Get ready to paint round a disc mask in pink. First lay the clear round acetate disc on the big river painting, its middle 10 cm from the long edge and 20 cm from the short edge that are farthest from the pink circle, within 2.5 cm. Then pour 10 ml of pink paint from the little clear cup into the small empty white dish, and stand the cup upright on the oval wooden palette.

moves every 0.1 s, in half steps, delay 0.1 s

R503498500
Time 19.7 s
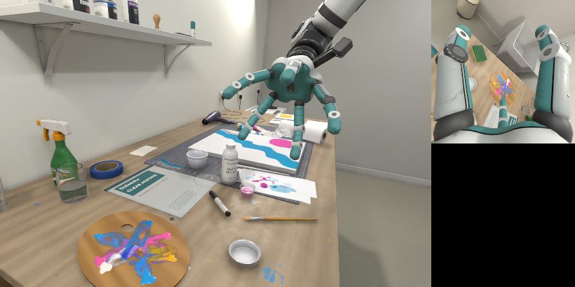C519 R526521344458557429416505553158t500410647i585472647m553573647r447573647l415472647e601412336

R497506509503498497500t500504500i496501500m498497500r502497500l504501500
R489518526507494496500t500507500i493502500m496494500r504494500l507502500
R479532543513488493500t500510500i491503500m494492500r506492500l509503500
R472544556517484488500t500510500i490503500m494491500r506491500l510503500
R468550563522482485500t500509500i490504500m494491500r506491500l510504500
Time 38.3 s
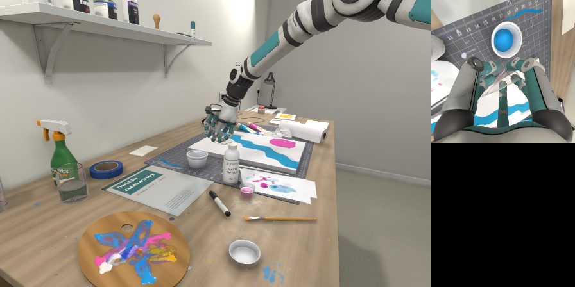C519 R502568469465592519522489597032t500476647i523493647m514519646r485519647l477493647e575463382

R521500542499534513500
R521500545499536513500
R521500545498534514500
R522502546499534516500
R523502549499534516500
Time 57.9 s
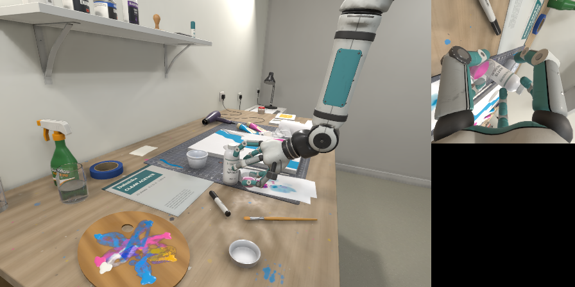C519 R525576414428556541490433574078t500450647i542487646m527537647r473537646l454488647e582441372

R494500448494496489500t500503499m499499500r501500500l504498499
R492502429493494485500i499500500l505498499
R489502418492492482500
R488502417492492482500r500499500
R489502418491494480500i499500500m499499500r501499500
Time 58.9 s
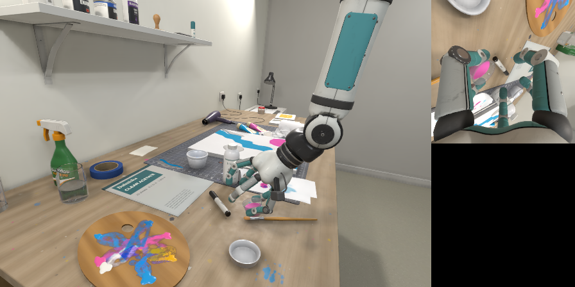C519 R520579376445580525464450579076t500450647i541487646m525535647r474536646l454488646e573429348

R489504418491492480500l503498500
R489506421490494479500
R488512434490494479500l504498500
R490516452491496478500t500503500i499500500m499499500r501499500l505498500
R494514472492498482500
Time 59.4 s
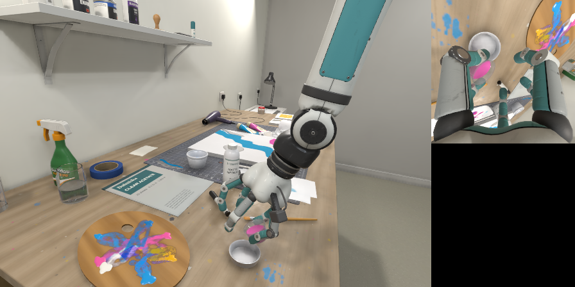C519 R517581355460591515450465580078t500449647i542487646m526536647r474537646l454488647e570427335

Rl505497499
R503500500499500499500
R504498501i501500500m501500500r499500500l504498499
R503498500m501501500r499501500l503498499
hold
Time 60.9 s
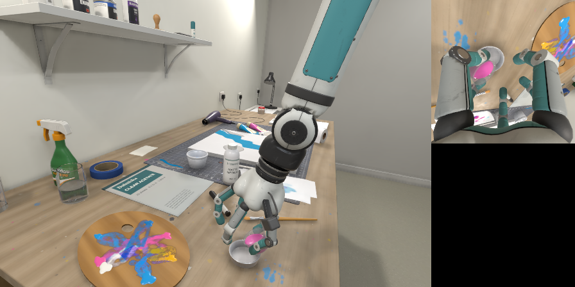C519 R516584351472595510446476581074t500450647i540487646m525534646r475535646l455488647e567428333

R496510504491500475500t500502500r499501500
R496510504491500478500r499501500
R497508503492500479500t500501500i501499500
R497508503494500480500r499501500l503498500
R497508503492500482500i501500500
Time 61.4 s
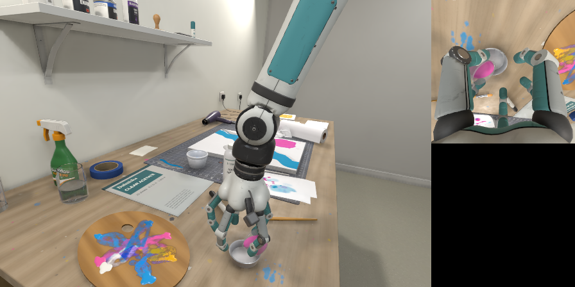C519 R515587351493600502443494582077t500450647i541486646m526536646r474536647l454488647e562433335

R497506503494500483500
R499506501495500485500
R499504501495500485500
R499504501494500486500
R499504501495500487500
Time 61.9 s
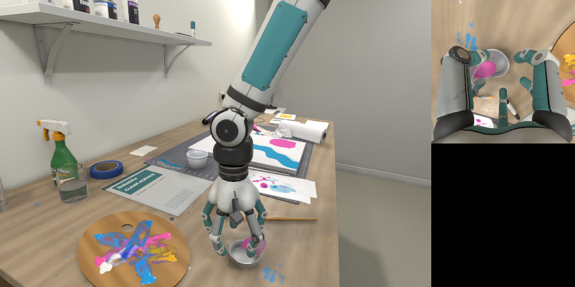C519 R514590352509600497443508582078t500450647i542486647m526536646r473537647l454488647e557439337

R501504501495500490500
hold
hold
hold
hold
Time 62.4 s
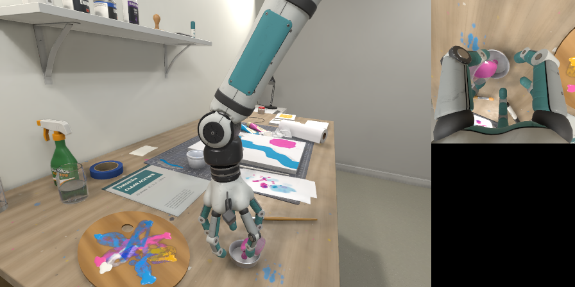C519 R514590352516598494444514581078t500450647i542486647m526536646r473537647l454488647e555442338

hold
R503500503
hold
hold
hold
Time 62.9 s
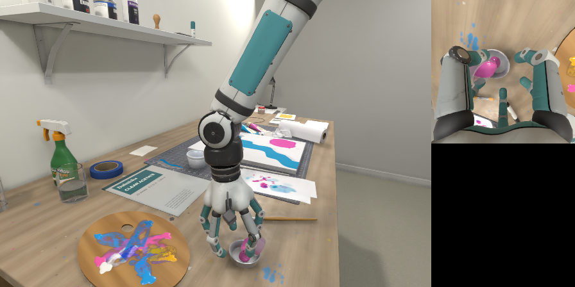C519 R514591352516599494444514581078t500450647i542486647m526536646r473537647l454488647e555442338

hold
hold
hold
hold
hold
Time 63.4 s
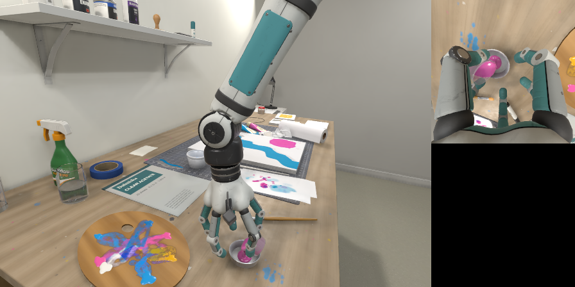C519 R514591352516599494444514581078t500450647i542486647m526536646r473537647l454488647e555442338

hold
hold
hold
hold
hold
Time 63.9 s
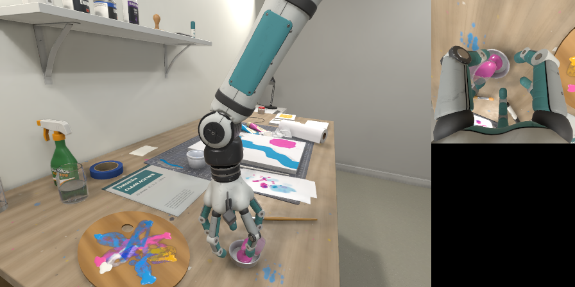C519 R514591352516599494444514581078t500450647i542486647m526536646r473537647l454488647e555442338

hold
hold
hold
hold
hold
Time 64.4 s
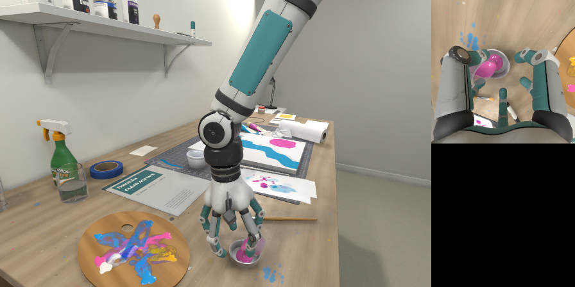C519 R514591352516599494444514581078t500450647i542486647m526536646r473537647l454488647e555442338

hold
hold
hold
hold
hold
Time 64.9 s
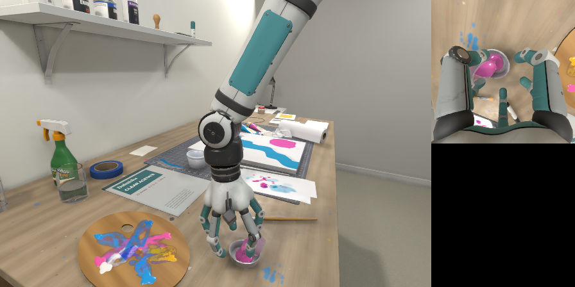C519 R514591352516599494444514581078t500450647i542486647m526536646r473537647l454488647e555442338

hold
hold
hold
hold
hold
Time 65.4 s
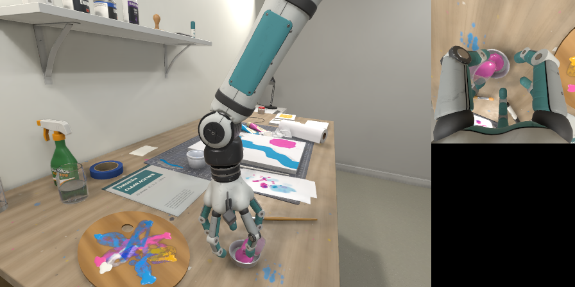C519 R514591352516599494444514581078t500450647i542486647m526536646r473537647l454488647e555442338

hold
hold
hold
hold
hold
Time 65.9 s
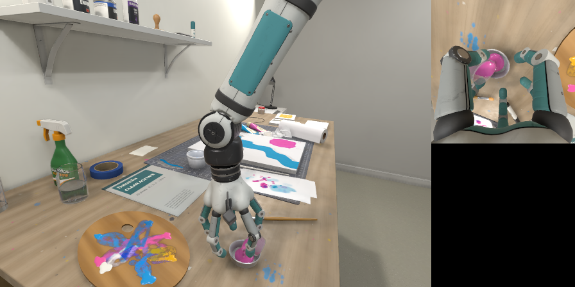C519 R514591352516599494444514581078t500450647i542486647m526536646r473537647l454488647e555442338

hold
hold
hold
hold
hold
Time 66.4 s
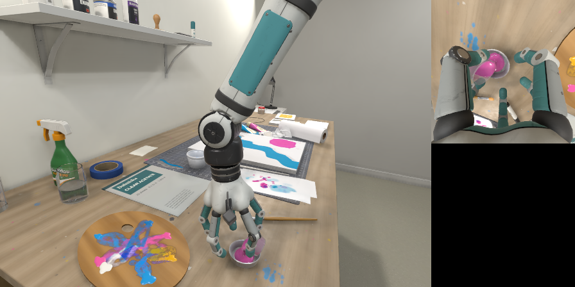C519 R514591352516599494444514581078t500450647i542486647m526536646r473537647l454488647e555442338

hold
hold
hold
hold
hold
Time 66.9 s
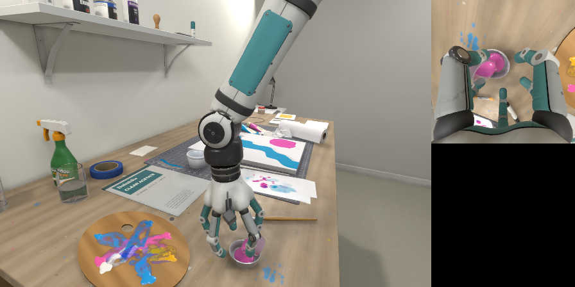C519 R514591352516599494444514581078t500450647i542486647m526536646r473537647l454488647e555442338

hold
hold
R501496501501500501500
R506490500506502511500
R510484498509502522500
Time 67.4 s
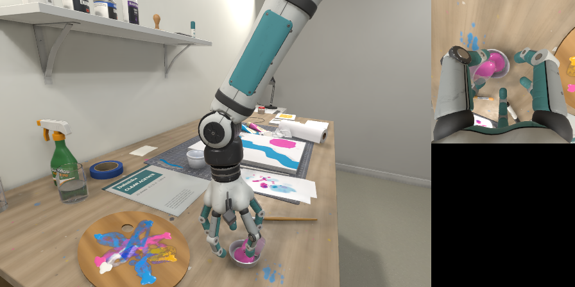C519 R514591352516599495443513581078t500450647i542486647m526536646r473537647l454488647e555442338

R511484497511500529500
R510486498509500531500
R508486500509500525500
R508488500506500520500
R507490498503500514500
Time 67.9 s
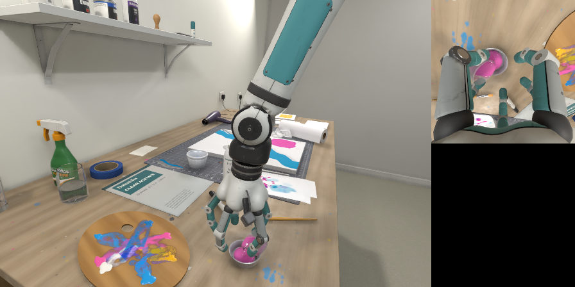C519 R515587352492600503444493582078t500450647i542486647m526536646r473537647l454488647e562433335

R506492500505500510500
R504494501503500506500
R504496498502500504500
R503496500500500506500
R504496501500500506500
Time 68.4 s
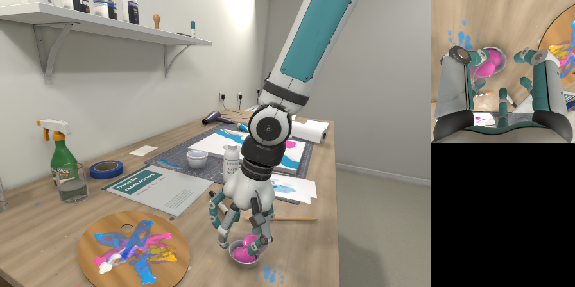C519 R515586351483598506444485582078t500450647i542486647m526536646r473537647l454488647e565430334

R504496501502500504500
R503496500502500504500
R503496500
hold
hold
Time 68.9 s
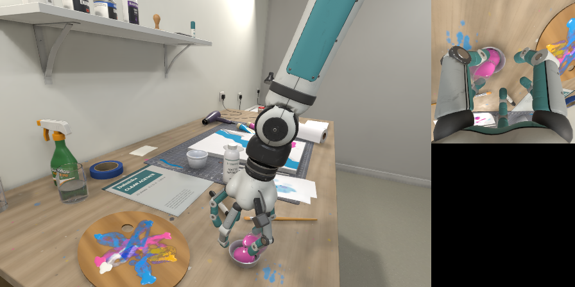C519 R515585351479598507445482582078t500450647i542486647m526536646r473537647l454488647e566430334

hold
hold
hold
hold
hold
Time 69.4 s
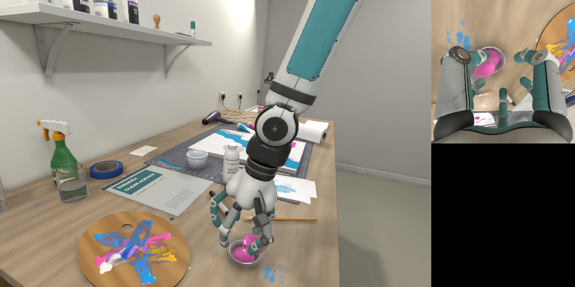C519 R515585351480598507445482582078t500450647i542486647m526536646r473537647l454488647e566430334

hold
hold
R506494500505498513500
R510488498509498522500
R508484497511498529500t500502500l504498499
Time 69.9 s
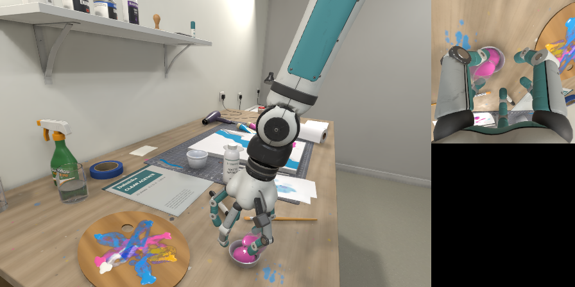C519 R515585351476597508445479581078t500450647i542486647m526536646r473537647l454488647e566429334

R496484493511498532500
R461488485508496529500
R427490478506492525500
R410490476506490525500
R407492476505490524500
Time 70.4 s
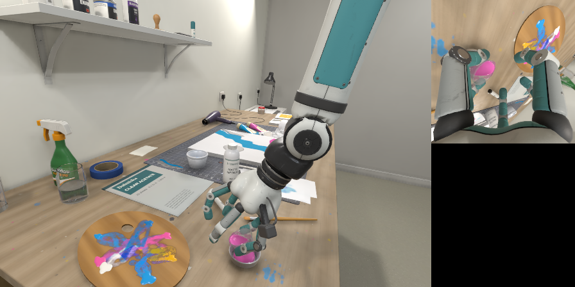C519 R507581348451586515451459577078t500449647i542486647m526536646r473537647l454488647e565429331

R407492476505490524500
R410490476505490524500
R410490476505490524500
R409492477505490524500
R407492476505490524500
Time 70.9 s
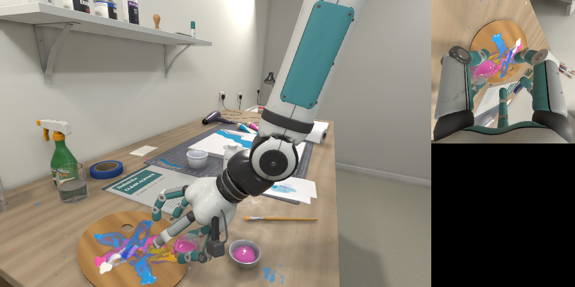C519 R480579341432573513455445570078t500449647i542486647m526536646r473537647l454488647e556437327

R410492476505490521500
R422504478503492520500
R436518483503494517500
R459528491502496513500
R482532496502498507500
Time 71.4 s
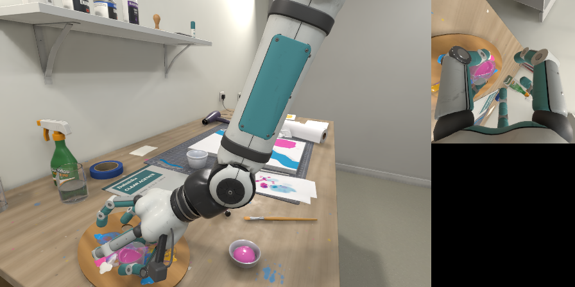C519 R457580335419558510461434564078t500449647i542486647m526536646r473537647l454488647e547449324

R499530499
R504524501
R504512501
hold
hold
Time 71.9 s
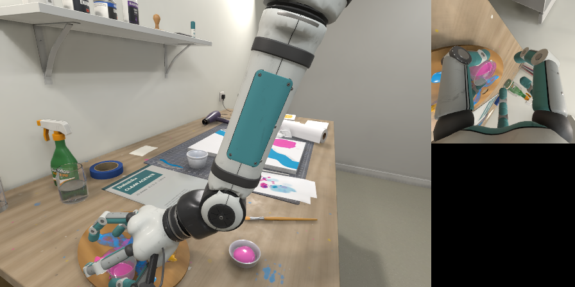C519 R454587334418556510462432563077t500450647i542486647m526536646r473537647l455488646e543457324

Rm501501500
hold
Rl502497500
hold
hold
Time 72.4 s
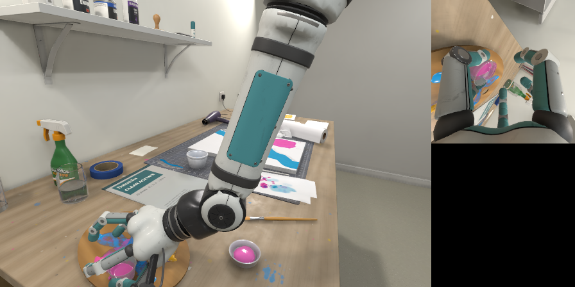C519 R454587334418556510462433563078t500450647i542486647m527537646r473537647l455489646e542457324

hold
R501496501l501498500
R499494501t500499500l501500500
R497490503l499500500
R497488503t500499500i501500500m501501500r499501500
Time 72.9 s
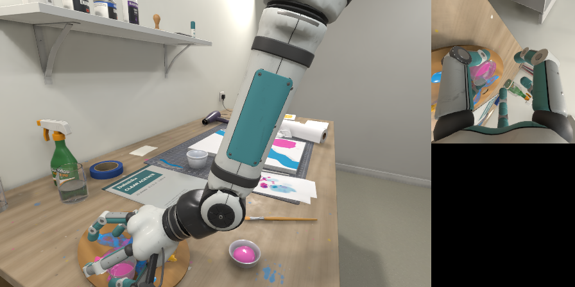C519 R454587334418556510462433563078t500450647i542486647m527537646r473537647l454489646e543456324

R499490501t500499500i502499500m501502500r499502500l499499500
R497492500t500499500i503499500r498502500l499499500
R497492500t500495500i506498500m503505500r497505500l495497500
R499490501t500491499i511497500m506508500r494508500l491494500
R504480501t500489499i513496500m508510500r493510500l489493500
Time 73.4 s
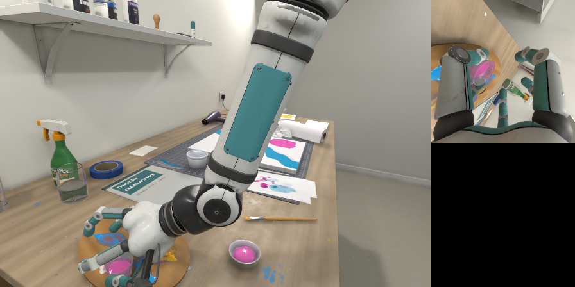C519 R452585334418556510462433563083t500447647i545486647m528539646r471539647l452488646e543455324

R508470500t500490500i513496500m508511501r492510500l489494500
R511458500t500490500i512496500m508510500r493510500l490496500
R514450500500500497500i510497500m506508500r494508500l492497500
R517440500498500493500t500497500
R523430499498500487500t500499500
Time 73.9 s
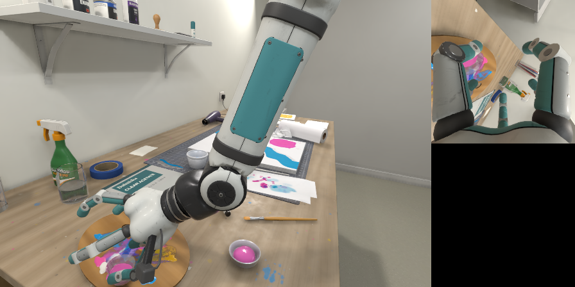C519 R454576334418556510461433563117t500432647i562480647m539553647r461553647l437480647e548448323

R525426499498500484500i501499500
R527430498498500482500
R521444498498500484500
R516460498497500489500
R508480500
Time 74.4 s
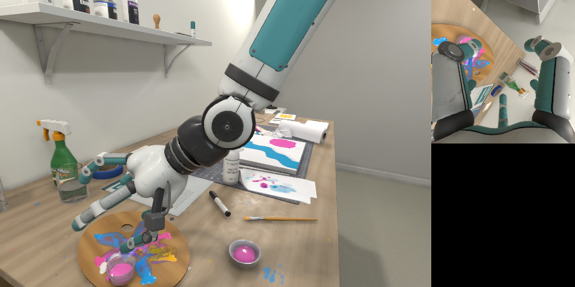C519 R460559333427567509453440564121t500431647i565479647m540555646r460555647l435479647e561431322

hold
hold
hold
hold
R504496501
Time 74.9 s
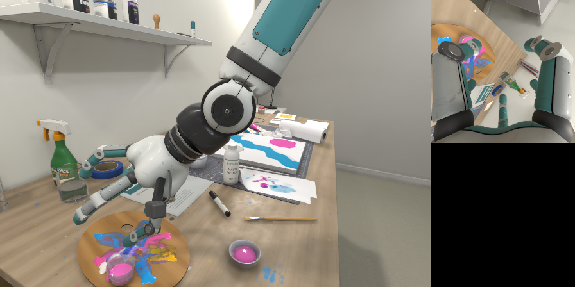C519 R461557333428569508451442565121t500431647i565479647m540555646r460555647l435479647e563429321

hold
hold
hold
hold
hold
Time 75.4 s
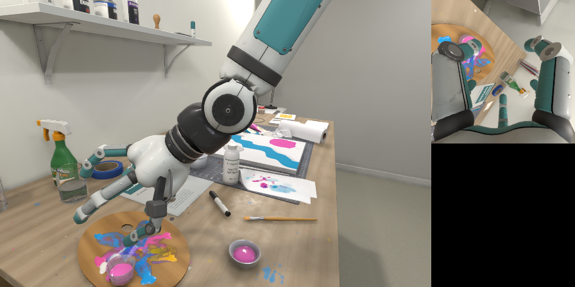C519 R461557333428569508451442565121t500431647i565479647m540555646r460555647l435479647e564429321

hold
hold
hold
hold
hold
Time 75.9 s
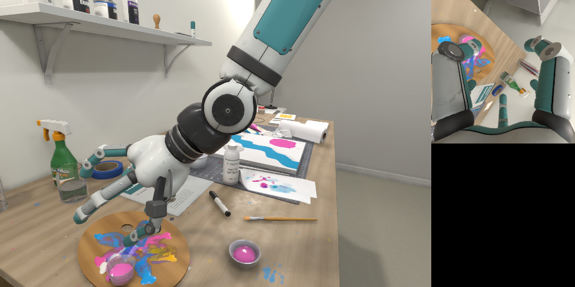C519 R461557333428569508451442565121t500431647i565479647m540555646r460555647l435479647e564429321

hold
hold
hold
hold
hold
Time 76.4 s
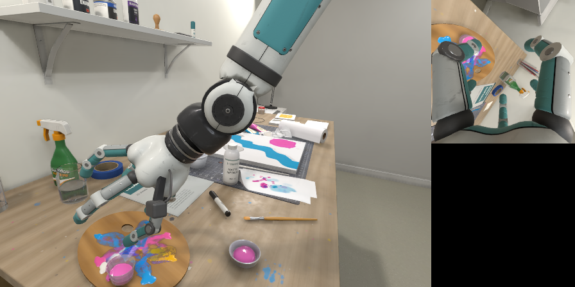C519 R461557333428569508451442565121t500431647i565479647m540555646r460555647l435479647e564429321

done
